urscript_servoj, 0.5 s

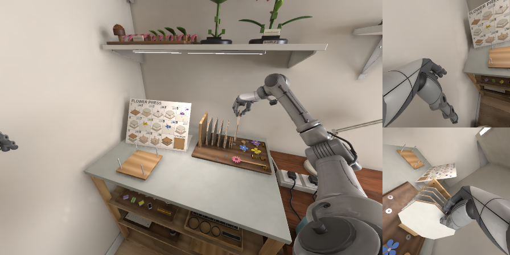R joints 31 71 8 85 89 -81 -42, 641 -601 236, 29 -7 -95, 70 70 16, 2, tips 17 41 134, 26 58 135, 7 59 135, -11 47 60. L joints 95 85 -73 104 -94 72 -137, 602 298 305, 0 0 -100, -100 0 0, 104, tips 9 10 133, 25 -112 135, 6 -113 135, -11 -113 131. Torso joints 685. Base. Head -27 30. Camera 136 -42 558, 77 -39 -51, -45 -89 0
servoj([0.5434, 1.2440, 0.1452, 1.4825, 1.5593, -1.4188, -0.7391]) # right
rq_move(251) # right
set_thumb([0.017, 0.041, 0.134]) # right
set_index([0.026, 0.058, 0.135]) # right
set_middle([0.007, 0.059, 0.135]) # right
set_ring([-0.011, 0.047, 0.060]) # right
servoj([1.6577, 1.4845, -1.2682, 1.8096, -1.6328, 1.2562, -2.3924]) # left
rq_move(0) # left
set_thumb([0.009, 0.010, 0.133]) # left
set_index([0.025, -0.112, 0.135]) # left
set_middle([0.006, -0.113, 0.135]) # left
set_ring([-0.011, -0.113, 0.131]) # left
set_torso([0.685])
set_base([0.000, 0.000, 0.0000])
set_head([-0.4666, 0.5279])

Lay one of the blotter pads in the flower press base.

servoj([0.5270, 1.2586, 0.1451, 1.5378, 1.5431, -1.4184, -0.7281]) # right
rq_move(254) # right
set_thumb([0.019, 0.056, 0.129]) # right
set_index([0.024, 0.052, 0.133]) # right
set_middle([0.007, 0.053, 0.133]) # right
servoj([1.6578, 1.4854, -1.2679, 1.8108, -1.6327, 1.2562, -2.3921]) # left
set_base([0.000, 0.000, -0.0003])
